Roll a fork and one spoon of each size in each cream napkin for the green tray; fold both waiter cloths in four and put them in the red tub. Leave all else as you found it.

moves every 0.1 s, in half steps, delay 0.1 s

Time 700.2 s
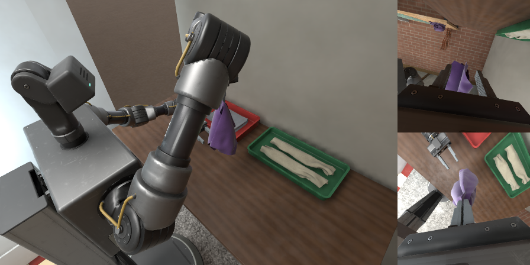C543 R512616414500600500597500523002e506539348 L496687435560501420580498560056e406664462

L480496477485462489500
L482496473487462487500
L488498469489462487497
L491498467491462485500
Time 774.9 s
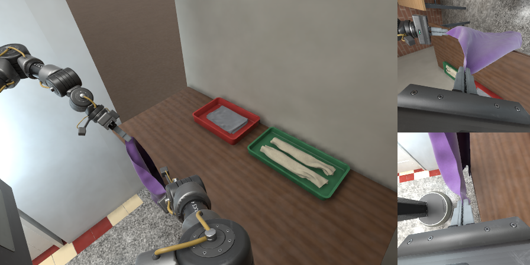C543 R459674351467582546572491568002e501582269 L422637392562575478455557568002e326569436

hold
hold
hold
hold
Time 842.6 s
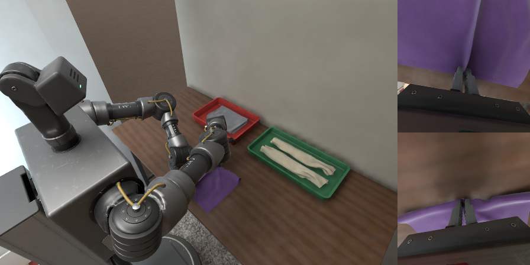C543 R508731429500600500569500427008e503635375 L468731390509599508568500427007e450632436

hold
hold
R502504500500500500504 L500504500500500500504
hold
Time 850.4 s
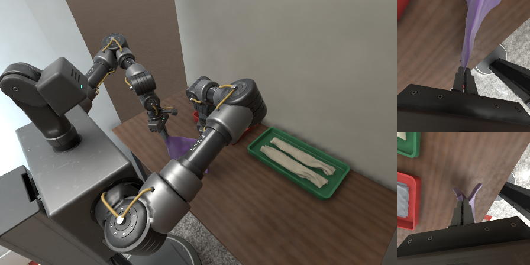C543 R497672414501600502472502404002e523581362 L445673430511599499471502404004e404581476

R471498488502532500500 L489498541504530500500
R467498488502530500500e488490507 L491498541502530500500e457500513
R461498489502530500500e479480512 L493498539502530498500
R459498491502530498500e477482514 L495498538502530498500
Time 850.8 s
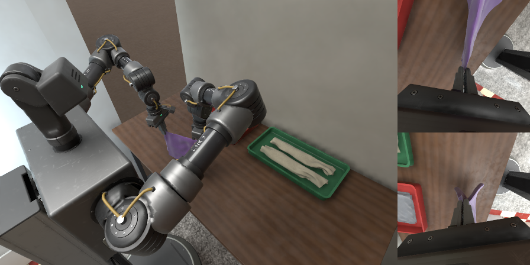C543 R491672412502600503453504412002e522582362 L443672437511599498453504412004e395582479

R459500493500530498500e479494516 L495500536502532498500
R459500493500530500500 L497500538502532498500
R459500493502532500500 L499500536502530498500
R459500493502530500500e477492516 L499500536502530498500
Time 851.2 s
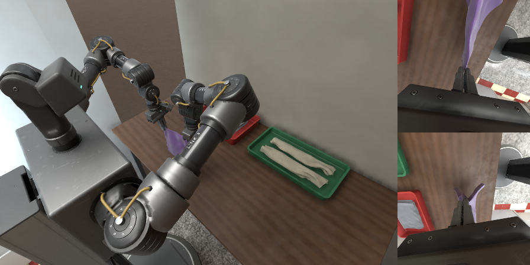C543 R484672410503600504436505423002e518579365 L442672445512599497436505423004e388583481

R461500493502530498500e467482519 L499498534504530500500
R463498493500526498500e469480516 L496498532504528500500
R469498494502522500500 L496500526502522500500
R480498496500516500500 L497500518500514498500
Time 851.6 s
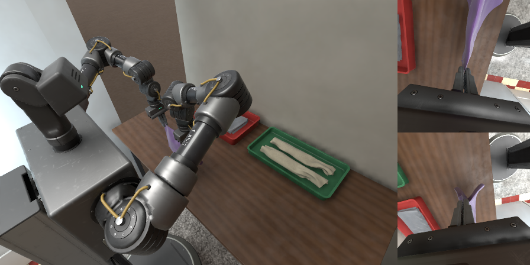C543 R476672409505600504423507437002e513577368 L442672451512599496423507437004e384584482

L501500510500508500500
hold
hold
hold
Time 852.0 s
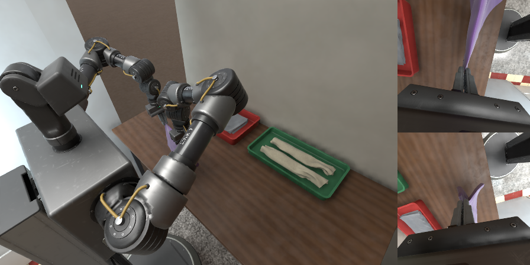C543 R474672409506600504419507442002e512577369 L442672454512599495419507442004e382585482

hold
hold
hold
R500500500
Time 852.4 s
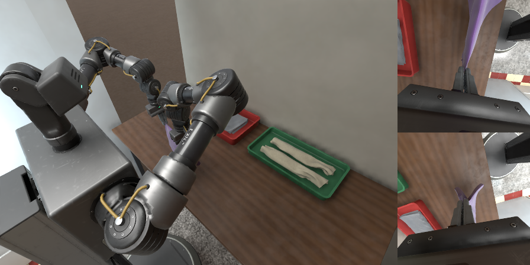C543 R474672409505600504419507442002e512577369 L442672454512599495419507442004e382585482

hold
hold
hold
hold
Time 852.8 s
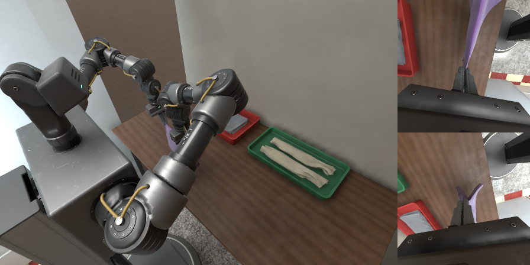C543 R474672409505600504419506442002e512577369 L442672454512599495419507442004e382585482

hold
hold
hold
hold
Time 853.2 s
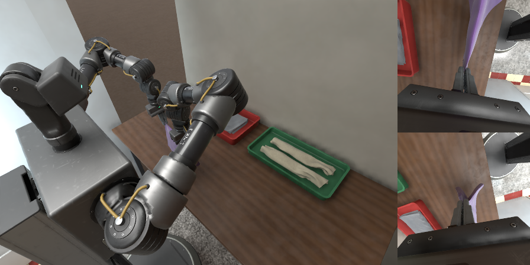C543 R474672409505600504419506442002e512577369 L442672454512599495419507442004e382585482

hold
hold
hold
hold
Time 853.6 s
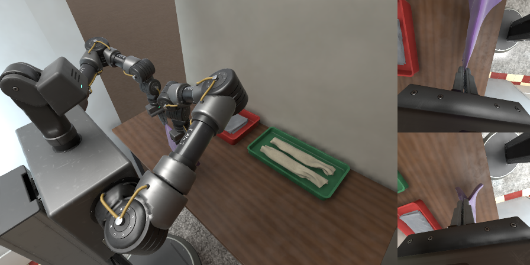C543 R474672409505600504419506442002e512577369 L442672454512599495419507442004e382585482

hold
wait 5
B502500501
B510500503
B522500507
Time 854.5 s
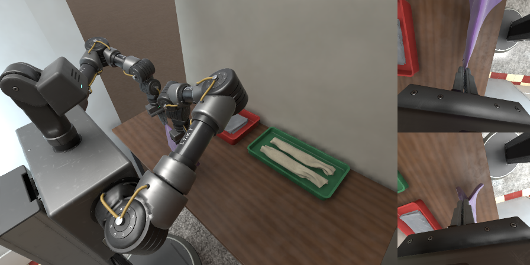C543 R474672409505600504419507442002e512577370 L442672454512599496419507442004e382585482

R504502504500500500500 B535500511
B546501514
B556501517
B563501519
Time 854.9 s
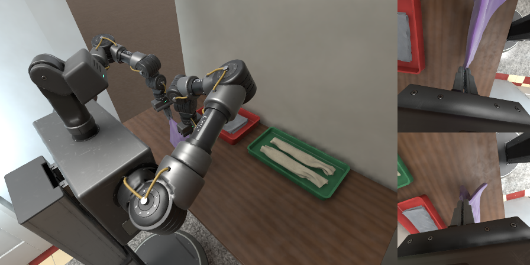C543 R482672422506600504421507439002e520577381 L449672466512599496421507440004e387585490

B567501519
R498500498 L498500500 B568501521
B565501520
B559501519
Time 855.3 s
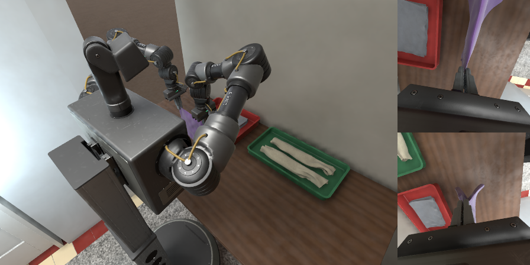C543 R497672445505600504424507435002e536577406 L461672487512599497424507435004e397585508

R498498498 L498498496 B552501516
B541501513
B530500508
B516500504
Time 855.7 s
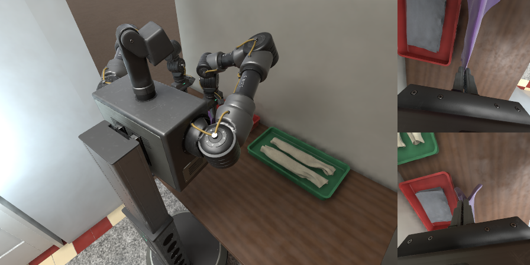C543 R505672462505600504427506432002e547577428 L468673503512599497427507432004e404585522

hold
hold
hold
hold
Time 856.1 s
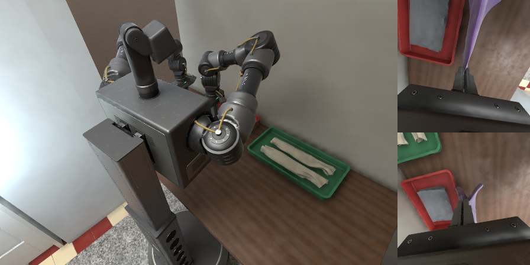C543 R507672465505600505427507432002e550577432 L469672505512599497427507432004e406585525

hold
hold
hold
hold
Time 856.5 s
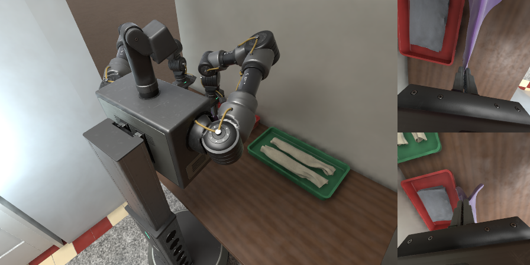C543 R507672466505600504427507432002e550577432 L469672506512599497427507432004e405585525

hold
hold
hold
hold
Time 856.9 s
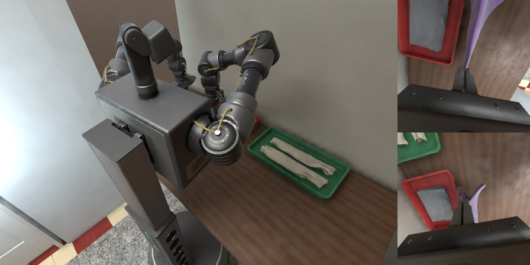C543 R507672465505600505427507432002e550577432 L469672505512599497427507432004e405585525

hold
hold
hold
hold
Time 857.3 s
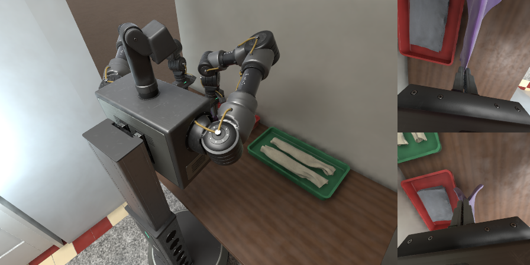C543 R507672465505600505427507432002e550577432 L469672505512599497427507432004e405585525

hold
hold
hold
hold
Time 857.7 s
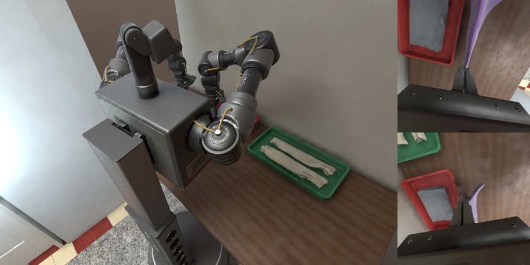C543 R507672465505600505427507432002e550577432 L469672505512599497427507432004e405585525

hold
hold
hold
hold
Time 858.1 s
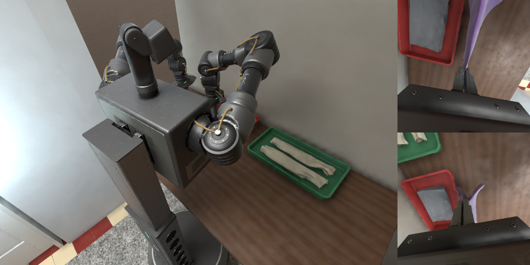C543 R507672465505600505427507432002e550577432 L469672505512599497427507432004e405585525

hold
hold
hold
hold
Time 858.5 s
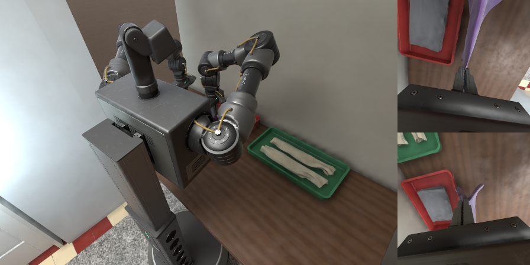C543 R507672465505600505427507432002e550577432 L469672505512599497427507432004e405585525

hold
hold
hold
hold
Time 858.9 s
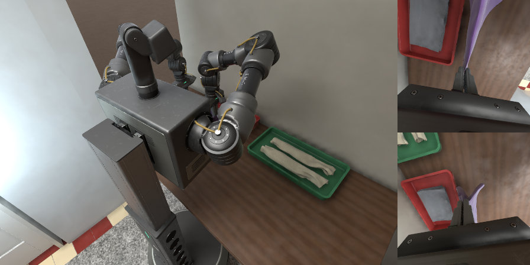C543 R507672465505600505427507432002e550577432 L469672505512599497427507432004e405585525

hold
hold
hold
hold
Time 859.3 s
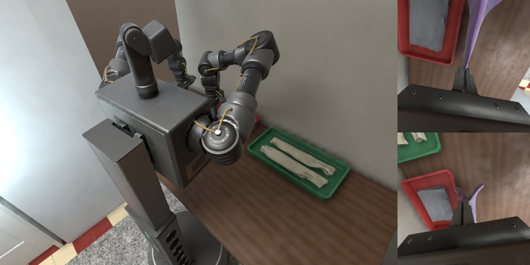C543 R507672465505600505427507432002e550577432 L469672505512599497427507432004e405585525

hold
hold
hold
hold
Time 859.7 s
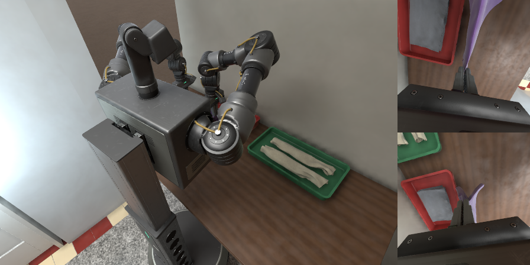C543 R507672465505600505427507432002e550577432 L469672505512599497427507432004e405585525

hold
hold
R500504500 L500502500
R500514500e500516500 L500514500e500516500
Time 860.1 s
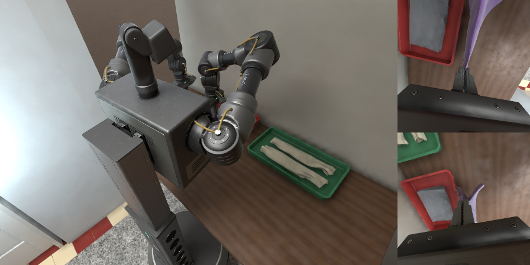C543 R507672465505600505427507432002e550577432 L469672505512599497427507432004e405585525

R500532500e500534500 L500532500e500534500
R500550500e500550500 L500552500e500550500
R500558500e500556502 L500560500e502556502
R500556500e500554502 L500556500e502554502
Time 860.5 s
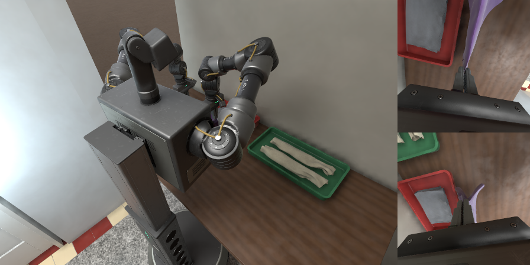C543 R507679465505600505427507432002e550583432 L469679505512599497427507432004e405590525

R500550500e500550502 L500550498e500550500
R500544498e500544498 L500542498e498544498
R500530498e500532496 L500530498e498534498
hold
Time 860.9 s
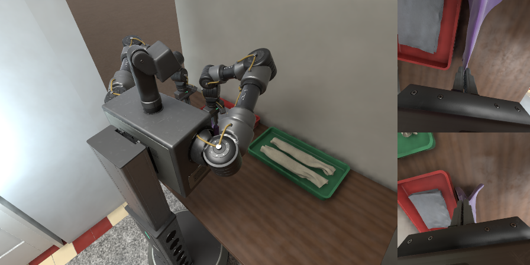C543 R507688465505600505427507432002e550593432 L469688505512599497427507432004e406600525

hold
hold
hold
L500500500
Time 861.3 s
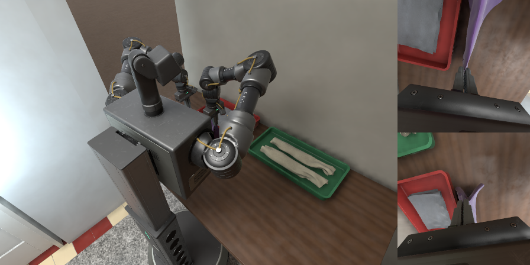C543 R507689465505600505427507432002e550594432 L469689505512599497427507432004e405602525

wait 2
R500500504 L498500504
R499500510 L499500512
R500500522498500502500 L498500522498500502500
R498502530 L498500530
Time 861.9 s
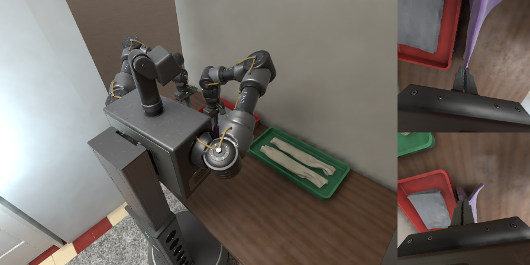C543 R507689466505600505427507432002e549594432 L469689506512599497427507432004e405602525

R501502536496500504500 L501500538496500504500
R505502538 L505502540
R513502539498500502500 L513502539498500504500
R521502537498500502500 L521502537498500502500
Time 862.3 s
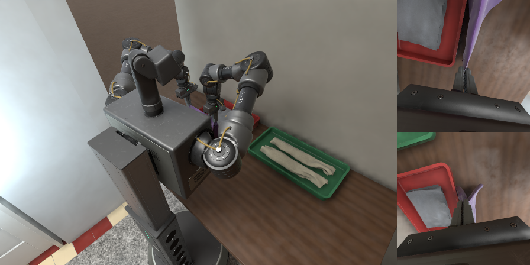C543 R507689473503600502427504432002e547596433 L469689514510599495427504432004e405602525

R529504536 L529502536498500502500
R535502535498500502500 L533502538498500502500
R537504535498500502500 L537502537
R537502537 L537502537500500502500
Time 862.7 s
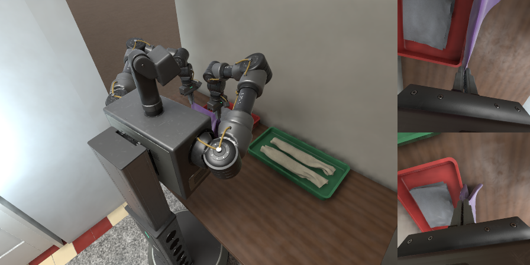C543 R511690479501600501427502431002e546598434 L473690520509599494427502432004e409603526

R535504535 L535504534
R533504534 L532504532
R532508530 L530506530
R530508528502500498500 L530508530502500498500
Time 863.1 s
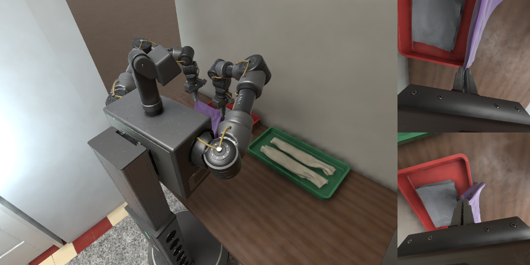C543 R519691487501600501427501431002e546599435 L481691527508599493427501432004e417603525

R530510526504500498500 L530510528504500496500
R528508528504500496500 L530510528
R528508528504500496500e488504505 L528508526504500496500
R528510526504500496500e486504507 L528508526504500496500
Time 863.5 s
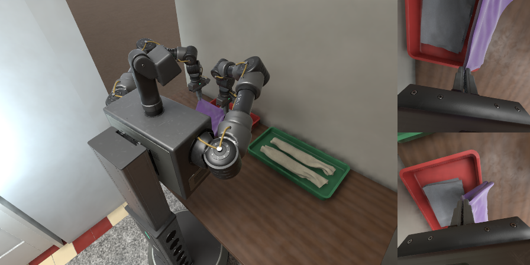C543 R524692492502600502427503431002e545601436 L487692532509599495427503432004e422605525

R528510524504500496500 L526510526504500496500
R526512524504500496500 L526510524504500496500
R526512522504500496500 L526512524506500496500
R526512522506500496500 L526512524506500496500
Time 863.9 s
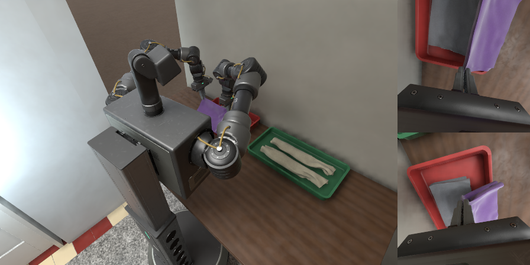C543 R529695497505600504428506431002e542603437 L491694537512599497427506432004e426607524

R524512522506500496500 L524514522506500496500
R524514522506500494500 L524514522506500496500
R524514522506500494500 L524514522506500496500
R524514522506500494500 L524514522506500494500
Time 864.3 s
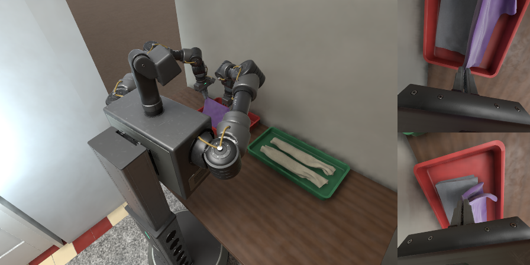C543 R534697501508599507428511432002e541606438 L496697541515599500428511432004e430609524

R522514520506500496500 L520516521506500494500
R521516518506500496500e496528506 L519516519506500494500
R519518517506500494500 L517516517506500496500
R517520515 L517518517506500496500
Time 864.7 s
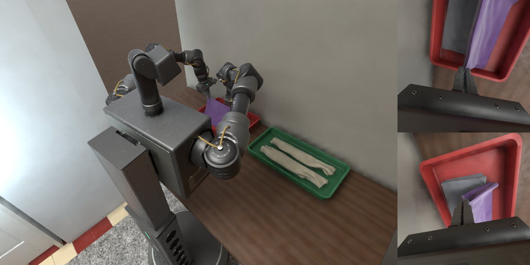C543 R538700505511599511428515432002e540609440 L500700545518598503428516432004e432611524

R517520515506500494500 L517520517506500496500
R517518517506500494500 L517520515506500494500
R517518517506500494500e496528504 L517518515506500494500
R515520515506500496500e498532502 L515518515506500494500
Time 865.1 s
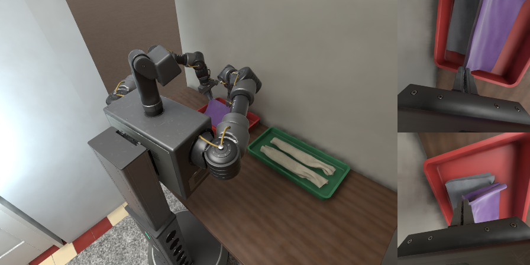C543 R541704508515598514429520433002e539614440 L503704548522597506429520433004e434614524

R515522513506500496500e498532502 L515522515e510512497
R515524513506500496500e494526500 L515524513504500496500
R515522513504500494500e490528507 L515520513506500496500
R513526511504500494500e490532507 L511526511506500496500
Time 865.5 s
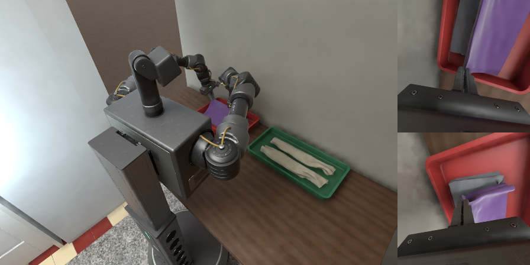C543 R544708511517597517429524433002e538619441 L506708551524597509429524433004e436617523

R513522511506500496500e494526502 L513522513506500494500
R511526511506500496500e496526502 L511528509504500496500
R513524509506500496500e492522503 L513524511504500496500
R511528509504500496500e488526505 L511526509504500496500
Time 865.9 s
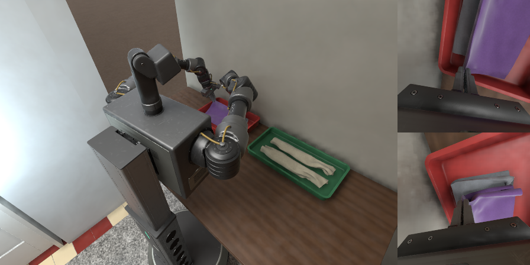C543 R546713513520596519430528434002e537624442 L509713553527596512430528434004e437620523

R511520509504500496500 L511520511504500496500
R507526508504500496500 L506526506504500496500
R509518507 L509518507
R508520505 L506518506504500498500
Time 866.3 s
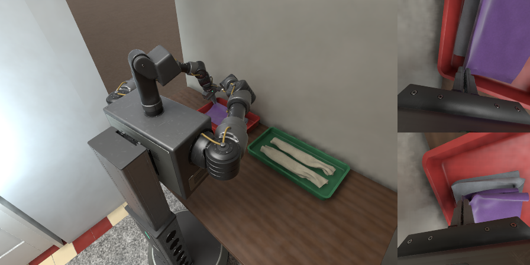C543 R548717515523595521431531435002e535629442 L510717555529595513431531435004e438625523

R506516504502500498500 L506514506
R504512504 L504512502502500498500
R500506502502500498500e498514502
L500502500
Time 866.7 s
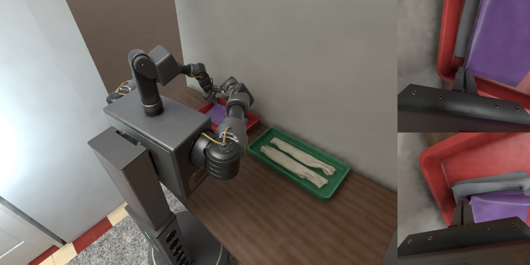C543 R549720515523595522431532435002e533632442 L511720556530594515431532435004e439627522

hold
hold
hold
hold
R502502502 L500504500
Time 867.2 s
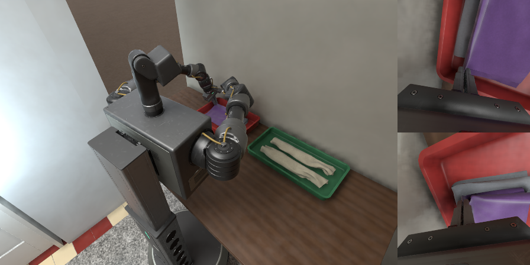C543 R549720515524594523431533435002e534633442 L511720556531594515431533435004e439627522

R502504502 L502508502502502500500
R502508502502500498500 L502514502
R504508502 L504518502502502498500
R504510502 L502518502502500498500
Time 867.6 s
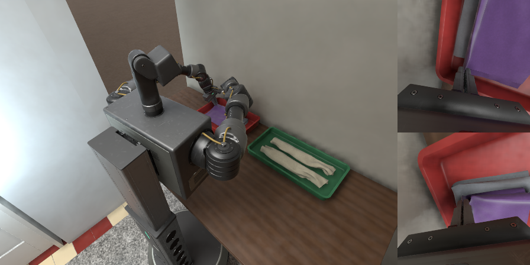C543 R549721516524594523431533435002e533634442 L512721556531594515431533436004e440628522

R504508502 L502514500502500498500
L502508500
hold
L500500500
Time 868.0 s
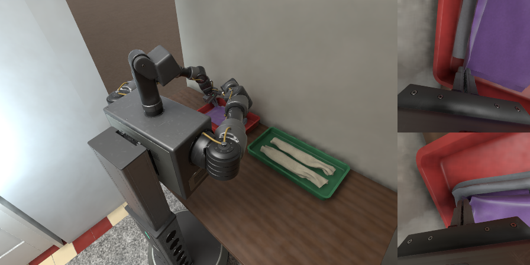C543 R550722516525594523432534435002e532636442 L512724556532593516431534436004e440630522

hold
R500500500
hold
hold
R500500500500500498510 L500498500500500500510
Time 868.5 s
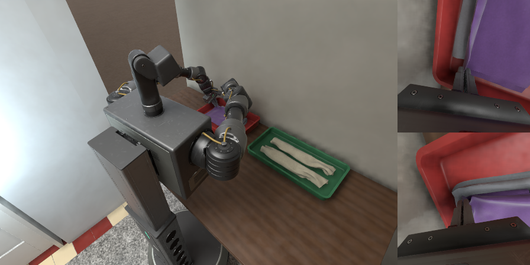C543 R550722516525594523431534435002e532636442 L512724556532593516431534436004e440630522

R502500500502500498516 L502498502500500500514
hold
R502498502502502500504 L502498502502500498514
R500496502502500498500 L502498502
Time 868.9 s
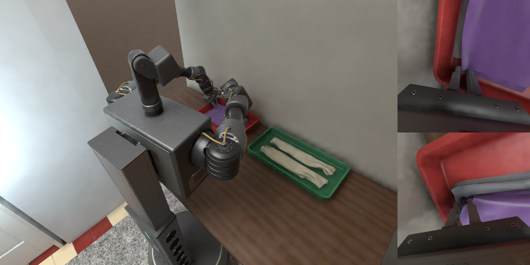C543 R550722516525594524432535436018e533635442 L512724557532593516431534436018e440630522

R500496502 L502496502502500498500
R504494504502500498500 L504492504502500498500
R506490506502500498503 L506488506
R509486507 L509484507502500498500
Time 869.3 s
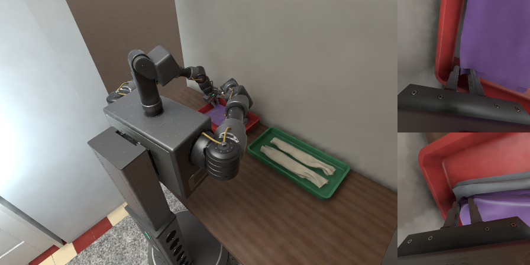C543 R550722517527593525432536436022e533635442 L513723557533593517432536436023e439630522

R506480506502500498500 L506482506502500498503
R504476504 L504476502
R500470500500500500504 L500472500500500500507
R494468494498500502500 L496466494498500502500
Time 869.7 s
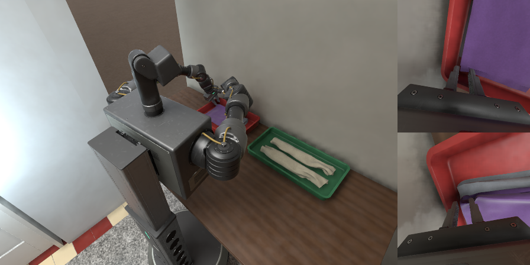C543 R552719518528593526432538437025e533633442 L514720558534592518432537437026e439629522

R489464489496500504504 L489460489496500504503
R480458479494500506500 L478456480494500506500
R472454472493500509503 L470450472493500509504
R465450466491500511500 L466448468491500511500
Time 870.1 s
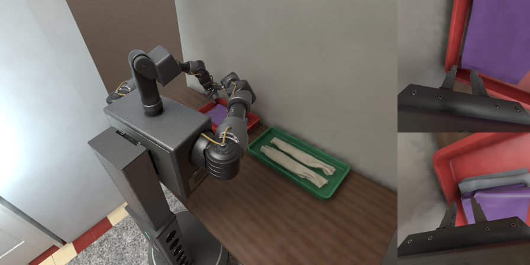C543 R550712516526594524432535436033e536627442 L512713556532593516431535436033e437623523

R463452465489500511504 L465448466489500511503
R463452465489500511500 L463448467489500513500
R465454466489500511500 L463450467489500513500
R470460472491500511500 L472456472491500511500
